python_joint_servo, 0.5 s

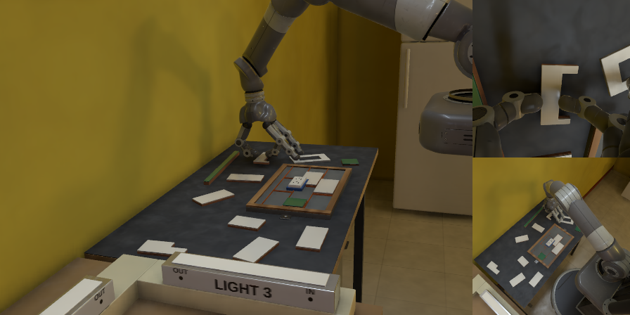R joints -4 60 -31 80 13 64 124, 653 -174 18, -11 -1 -99, -99 -9 11, 20, tips 0 -23 158, 30 111 167, 0 20 160, -30 115 165. Torso joints 821. Base. Camera 50 1175 462, 44 -85 -29, -89 -45 -5
arm.servo_j([-0.071, 1.045, -0.536, 1.394, 0.225, 1.116, 2.157])
arm.gripper.move(0.020)
arm.move_thumb(0.000, -0.023, 0.158)
arm.move_index(0.030, 0.111, 0.167)
arm.move_middle(0.000, 0.020, 0.160)
arm.move_ring(-0.030, 0.115, 0.165)
torso.move(0.821)
base.move(0.000, 0.000, 0.000)

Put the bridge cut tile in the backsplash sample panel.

arm.servo_j([-0.185, 0.899, -0.559, 1.587, 0.221, 1.071, 2.206])
arm.gripper.move(0.005)
arm.move_thumb(0.000, -0.022, 0.157)
arm.move_index(0.030, 0.110, 0.168)
arm.move_middle(0.000, 0.017, 0.159)
arm.move_ring(-0.030, 0.117, 0.163)
